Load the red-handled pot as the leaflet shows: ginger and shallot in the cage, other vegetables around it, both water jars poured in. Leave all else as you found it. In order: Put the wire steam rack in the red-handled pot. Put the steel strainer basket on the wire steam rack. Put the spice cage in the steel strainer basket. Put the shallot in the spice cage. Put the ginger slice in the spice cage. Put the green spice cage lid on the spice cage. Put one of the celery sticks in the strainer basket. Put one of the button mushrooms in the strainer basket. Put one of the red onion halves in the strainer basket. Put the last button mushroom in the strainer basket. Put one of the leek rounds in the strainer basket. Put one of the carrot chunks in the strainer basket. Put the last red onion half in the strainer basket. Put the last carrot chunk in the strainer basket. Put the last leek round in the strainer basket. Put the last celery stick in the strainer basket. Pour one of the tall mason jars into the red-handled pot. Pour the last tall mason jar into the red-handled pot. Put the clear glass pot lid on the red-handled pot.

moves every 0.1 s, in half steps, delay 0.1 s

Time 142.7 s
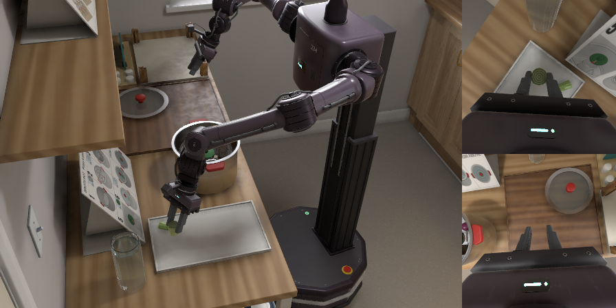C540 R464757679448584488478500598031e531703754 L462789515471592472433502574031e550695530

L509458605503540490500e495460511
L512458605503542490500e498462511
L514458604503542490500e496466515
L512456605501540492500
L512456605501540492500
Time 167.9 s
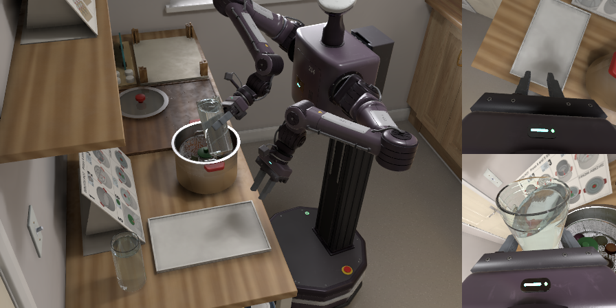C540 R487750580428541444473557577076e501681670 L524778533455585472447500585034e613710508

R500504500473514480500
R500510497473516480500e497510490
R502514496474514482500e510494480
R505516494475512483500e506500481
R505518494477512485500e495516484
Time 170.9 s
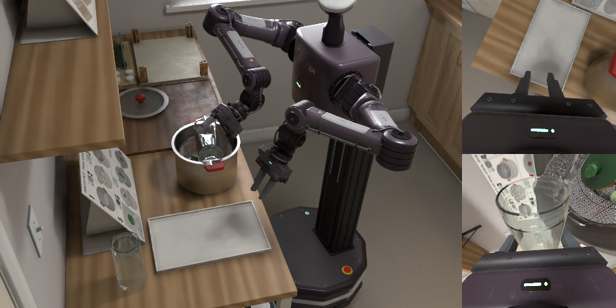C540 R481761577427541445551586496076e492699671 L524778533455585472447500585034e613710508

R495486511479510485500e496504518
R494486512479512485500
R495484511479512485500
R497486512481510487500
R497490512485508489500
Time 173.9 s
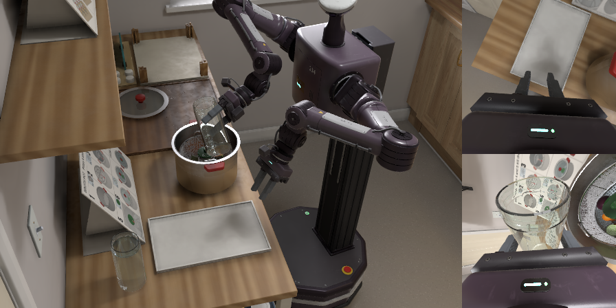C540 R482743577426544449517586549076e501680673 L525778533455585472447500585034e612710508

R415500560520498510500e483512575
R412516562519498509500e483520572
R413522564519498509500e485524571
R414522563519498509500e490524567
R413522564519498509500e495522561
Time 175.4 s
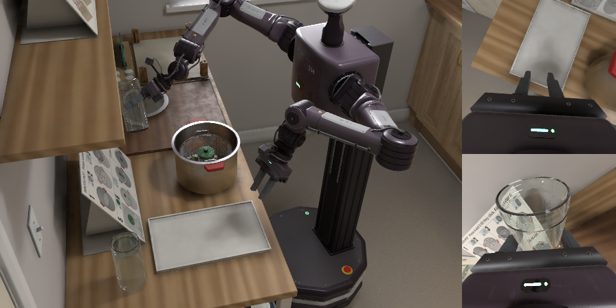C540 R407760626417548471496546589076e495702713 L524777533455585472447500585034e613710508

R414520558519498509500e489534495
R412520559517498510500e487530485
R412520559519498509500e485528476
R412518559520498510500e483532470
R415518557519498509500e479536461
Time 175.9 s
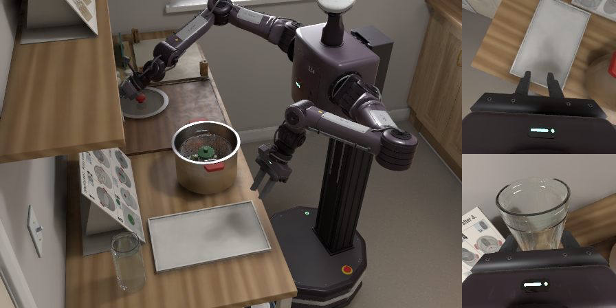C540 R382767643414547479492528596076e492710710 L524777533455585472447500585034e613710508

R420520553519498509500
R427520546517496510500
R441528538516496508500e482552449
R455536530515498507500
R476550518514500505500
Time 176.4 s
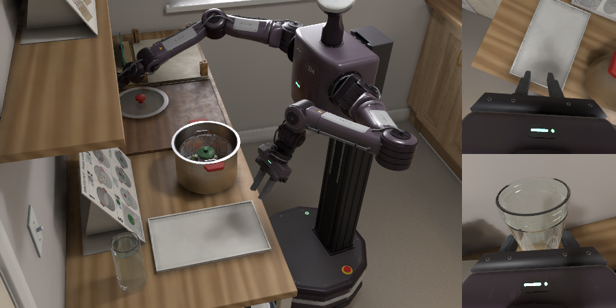C540 R361775657411543484488511599076e488722698 L524778533455585472447500585034e613711508

R492554503512500506500
R502548496509498506500
R505536496505498504500
R506530498
R506526498503500500534
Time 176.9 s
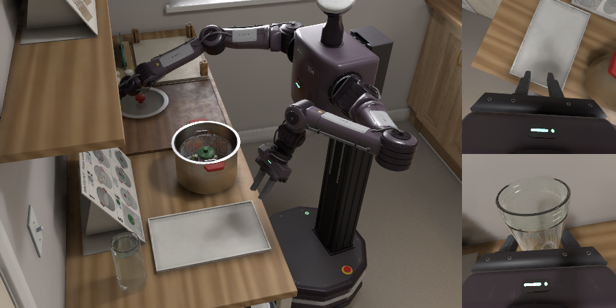C540 R358789658410541487487501599076e488731691 L524777533455585472447500585034e613711508

R506516501
R506506501
hold
R507500500
R506502501
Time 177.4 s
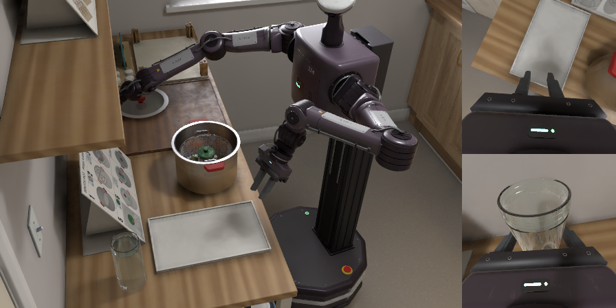C540 R358792658409541488487500599103e488733690 L524777533455585472447500585034e613711508

hold
hold
hold
hold
hold
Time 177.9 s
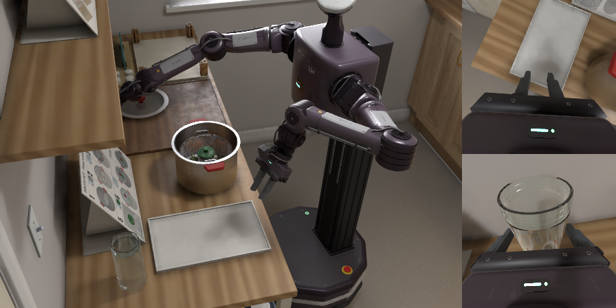C540 R358793658410541488487500599110e488734689 L524777533455585472447500585034e613711508

R507496502
hold
R506496501
hold
hold
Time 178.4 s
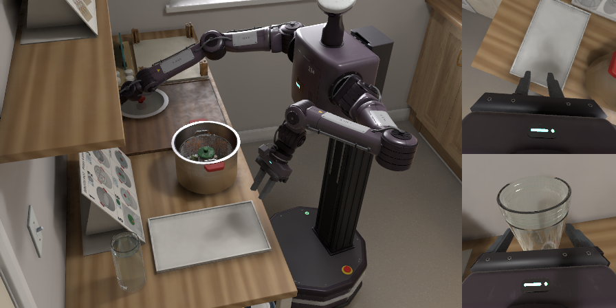C540 R358793658410541488487500599110e488733690 L524777533455585472447500585034e613711508

hold
R522486503 L485500489498500504540
R543472508e503464565 L463500477494500509540
R561456515 L444502467492502513540
R576454519500500497460 L428502456490504517540
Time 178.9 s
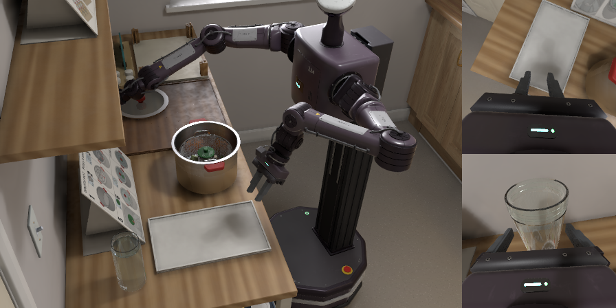C540 R364789659409541488487500599110e489725703 L518778529451582470447500585034e611711507

R577470538502498486500 L421502449490504520540e482502499
R573492556502496476500 L415502445488504521540e477498499
R567512572505496469500 L413502445488504521540
R564524584507496465500 L414502446489504523539
R562528588507496462500 L415500448489504523500e468520496
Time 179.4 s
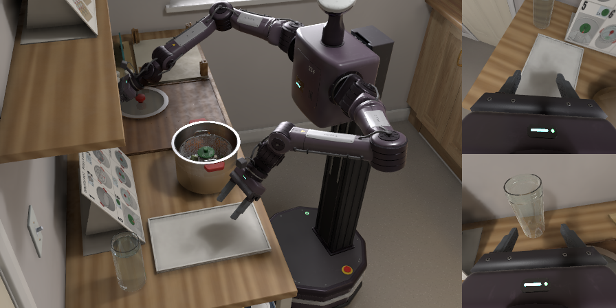C540 R384786672419557487484499599075e498717725 L495779515437569464450500587081e605712507

R565528589506496461500 L417500447488504521500e463514500
R566526588506496461500 L415502445488504521500e452506503
R565526586506496461500e518506524 L414500446489504523500
R560524582506498464500e512504516 L415500448489504523500e445522506
R557524575505498466500 L418500449488504521500e443532507
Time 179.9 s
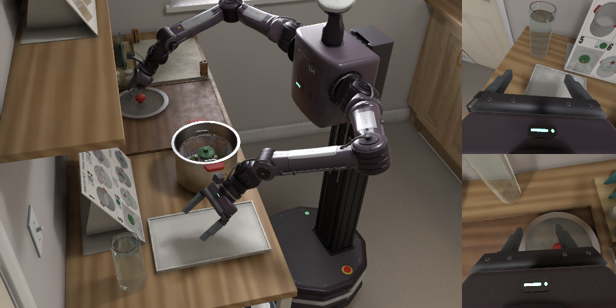C540 R400793696444582489480500598070e506716735 L472780500424552460453500588110e593715507

R544514557506498474500 L422500451490504520500e439524512
R531508539504498482500 L431498456491504519500
R517502520 L446498467493504515500
R510500507500500497500 L465500479495504511500
L486498491498502507500
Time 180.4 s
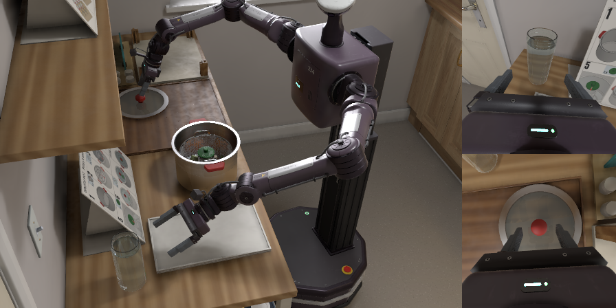C540 R408797707458590491479500598070e507715736 L453781488416536459456500590110e580720510

hold
hold
L502498499
hold
hold
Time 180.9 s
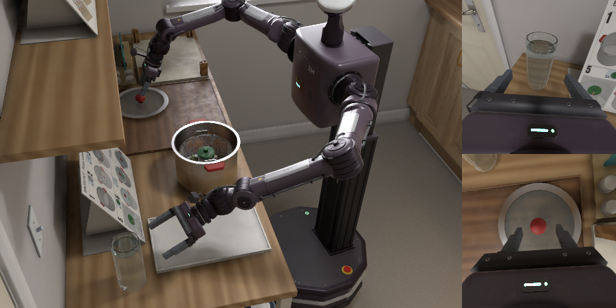C540 R408796707458590491479500598070e507715736 L451780487416534459456500590110e580721511

hold
R502498499
R500498497
hold
hold
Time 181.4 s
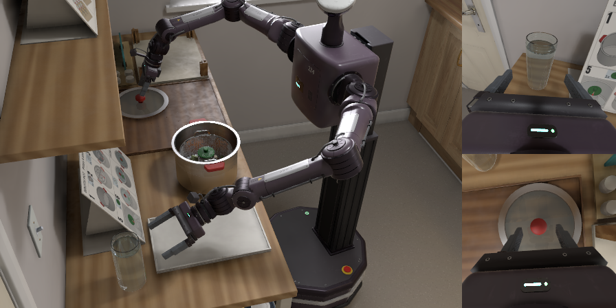C540 R408797707459591491479500598070e507715736 L451781487416534459456500590110e580721511

hold
L484508492
L464518482
L448526476
L440530472
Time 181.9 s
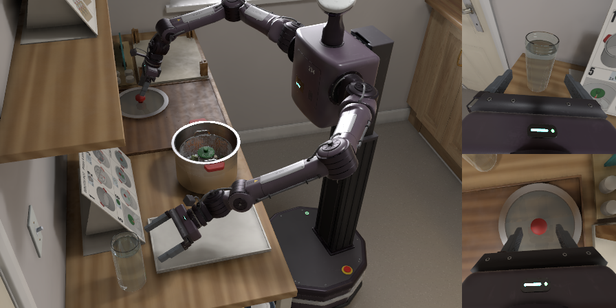C540 R408797707458590491479500598070e507715736 L446783484416534459456500590110e572724514

L439530470
L443528472
L453522477
L467516485500500500460
L483508490498500501460
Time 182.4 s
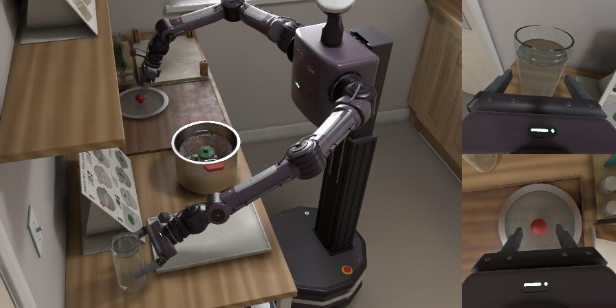C540 R408797707458590491479500598070e507715736 L430791477415535459456500590110e554736527

L495502496498498501460
hold
L506498501500500500460
L506498501500500500460
L506498501500500500460
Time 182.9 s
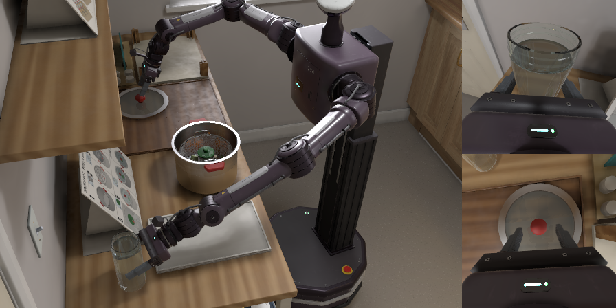C540 R408797707458590491479500598070e507715736 L428792476416534458456500590077e552738529

L506498501500500500490
L506498501500500500490
L506498501500500500490
hold
hold
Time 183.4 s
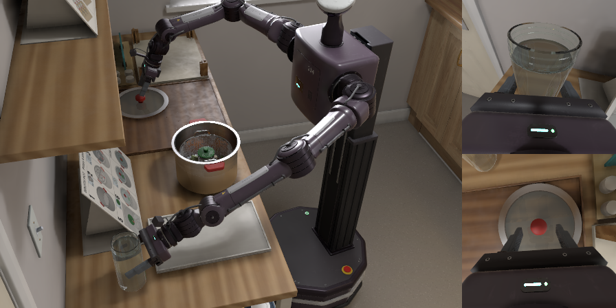C540 R408797707458591491479500598070e507715736 L428792476416534458456500590077e552738529

hold
hold
L507498500
hold
hold
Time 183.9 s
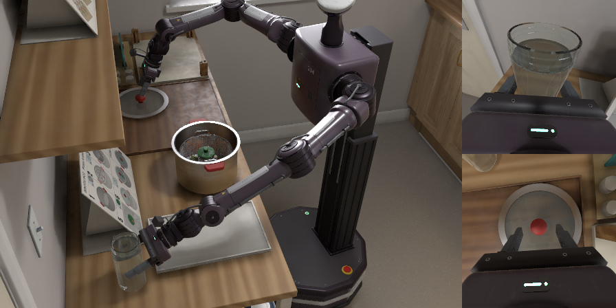C540 R408797707459591491479500598070e507715736 L428792476416534458456500590077e553738529

L508474501502502499500
L507448502503502500500
L506412508502502503500
L511388522501504504500e523432471
L519392540504506505500
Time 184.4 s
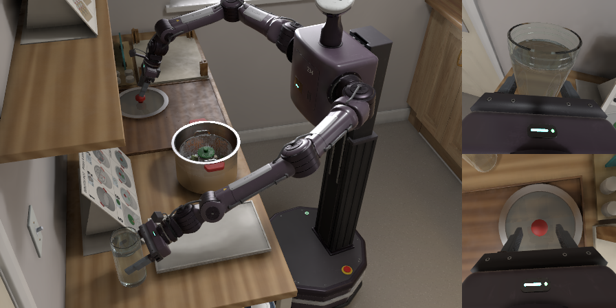C540 R408797706459591491479500598070e507715736 L428783477415536460457499590077e559726522

L523406555504506505500
L524428570502504503500
L525440578504504505500
L528454586505504504500
L532458588504504505500
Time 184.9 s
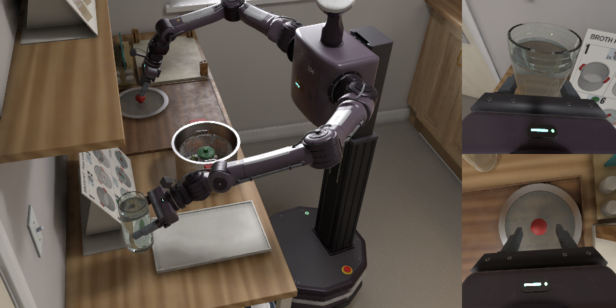C540 R408797706459591491479500598070e507715736 L435765495413536466461495592077e570715515

L532462591502504503500
L532466591502504503500e510484497
L530466592504504505500e507484500
L532468591504504505500e503486500
L532466591504504505500
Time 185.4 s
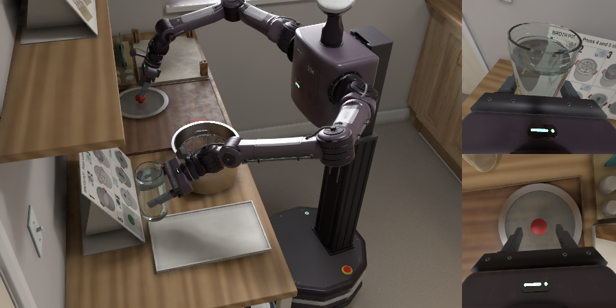C540 R408797706459591491479500598070e507715736 L444759519412536470465492593077e576711513

L534468591502504503500
L533468590502504503500
L532466591505504504500
L532468591505504504500
L533468592502504503500
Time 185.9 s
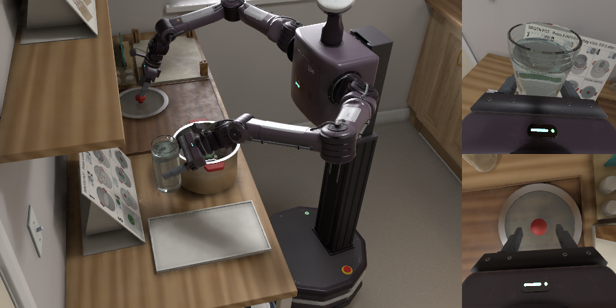C540 R408797707459591491479500598070e507715736 L452754544410536474468489594077e575709514

L533468592502504503500e467486519
L533468590504504505500
L533468590505504504500
L534470591504504502500
L534470591502504503500
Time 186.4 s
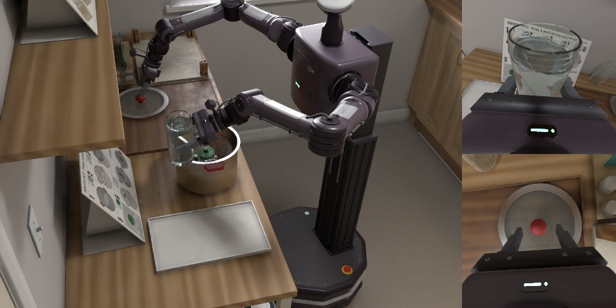C540 R408797707459591491479500598070e507715736 L461748568409536479472486595077e565707519

L533470592504502505500
L533470592505502504500e433482561
L534472594504504502500e439452576
L536474593502504503500e452424590
L538482589504504505500e464414600
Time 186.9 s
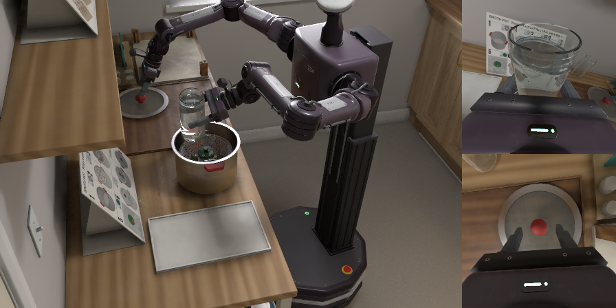C540 R408797707459591491479500598070e507715736 L469744593408536483476483596077e549697537

L533496580505504504500e475426598
L528512566504504502500e482446587
L518524539e490466564
L509528513501502502500e497480540
L506516501e499492516
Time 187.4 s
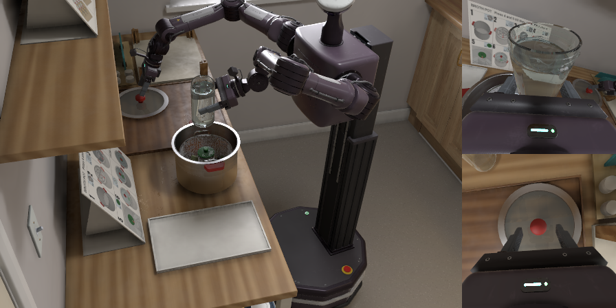C540 R408797707459591491479500598070e507715736 L475747610407534487479480596077e545683558

Le500498503
hold
hold
hold
hold
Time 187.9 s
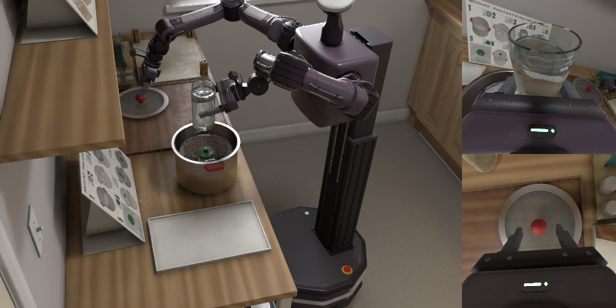C540 R408797707458590491479500598070e507715736 L475749610407534488480479596077e545683558

hold
hold
hold
L506492501511496502500e505490506
L502492503521492505500e507480517
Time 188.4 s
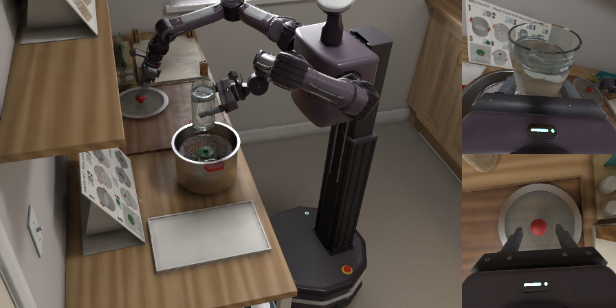C540 R408797707459591491479500598070e507715736 L475749610407534488479478595077e546682559

L501492504525490504500e509478519
L504494505528490504500e510480517
L503494500531490505500e511482515
L502496499531488505500e506484515
L502498499534488505500e506486518
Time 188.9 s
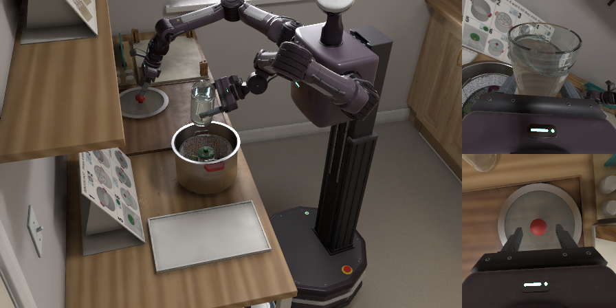C540 R408797707459591491479500598070e507715736 L474749611407534488472453584077e548676564

L502502499534488505500e505490516
L502504499532488504500
L502504499531488505500
L501508502532488506500
L501514504534488505500e482522503
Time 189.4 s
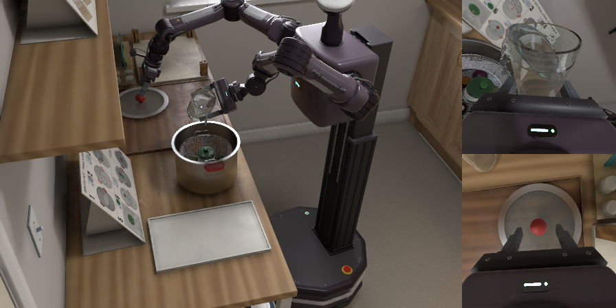C540 R408797707459591491479500598070e507715736 L473751611407534487466429562077e547678565

L499518508531490505500e482524506
L499520508525490504500e481526504
L500520507522492503500e482526503
L501516504522494503500e487522502
L501514504520494503500
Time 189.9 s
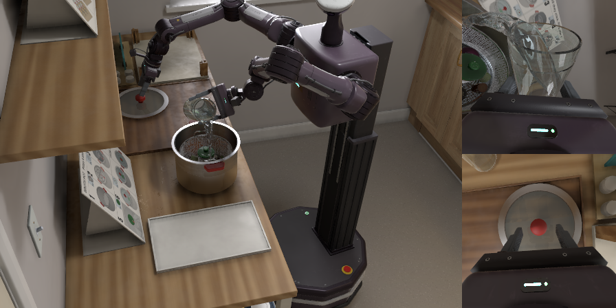C540 R408797707459591491479500598070e507715736 L471758613407534488464415538077e542684566

L502512503517494503500
L502508503517494503500
L500504503518494504500
L501502502517494503500
L503500500515494504500
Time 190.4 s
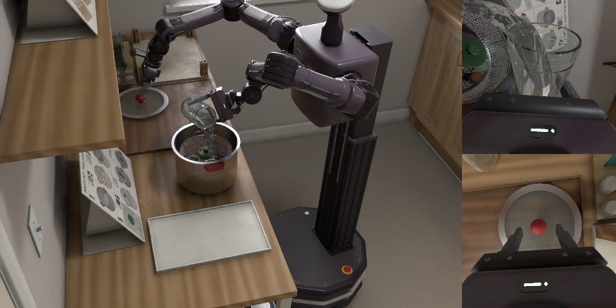C540 R408797707458591491479500598070e507715736 L470762614407534488464409522077e540688566

L503496500515494504500
L501494502517496503500
L502494499517496503500
L503496498515494504500
L505496496514494502500
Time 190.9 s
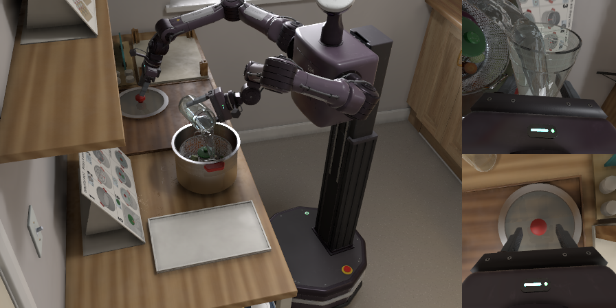C540 R408797707459591491479500598070e507715736 L469762614407534488465407507077e539691564

L503496498514496502500
L504496495515496504500e501502492
L504496495515494504500
L504494495517494503500
L504494495517494503500
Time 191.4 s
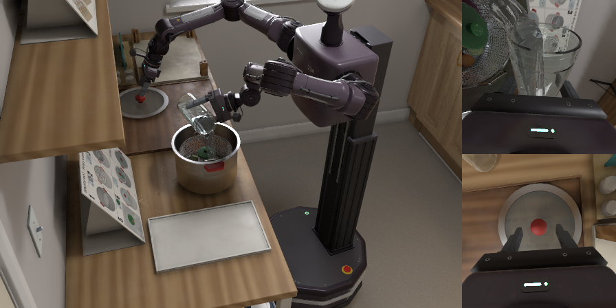C540 R408797707458591491479500598070e507715736 L469762613407534488467406492077e539692562

L504496492515494504500
L504496492514494502500
L504494495517496503500
L504494495517496503500
L504492492517494503500
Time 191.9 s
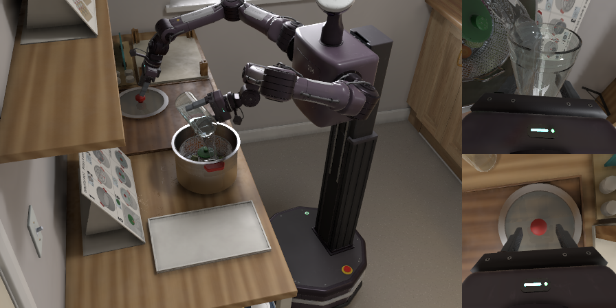C540 R408797707459591491479500598070e507715736 L468762611407534488469408476077e539694558

L506490491520492503500
L506488491522492503500e505502486
L505486489522492503500
L503484488522492503500
L506486488524492502500
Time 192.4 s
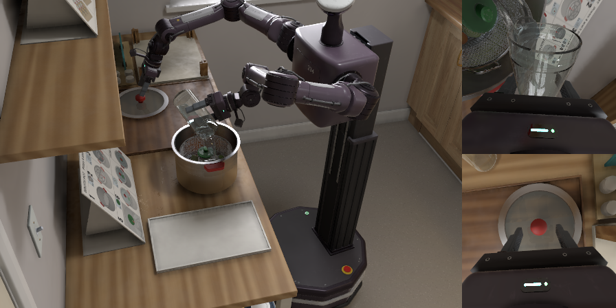C540 R408797707459591491479500598070e507715736 L468759609407534488474414457077e541695553

L506488488522492503500
L506490491518494504500
L504494495510496503500
hold
hold
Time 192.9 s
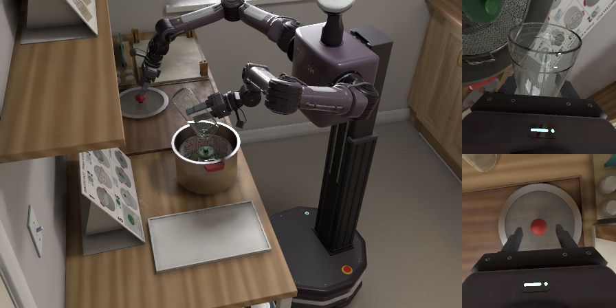C540 R408797707458591491479500598070e507715736 L469758606407534488479421443077e542697549

hold
L506496498
hold
hold
hold
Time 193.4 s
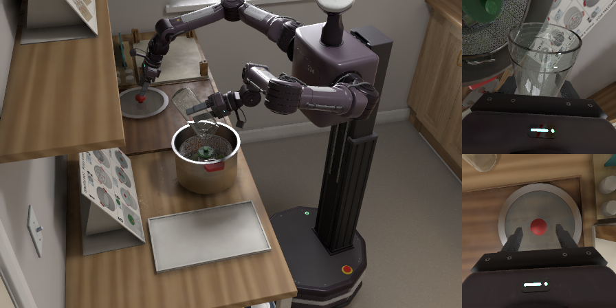C540 R408797707458591491479500598070e507715736 L469757606407534488479421443077e542697549

hold
hold
hold
hold
hold
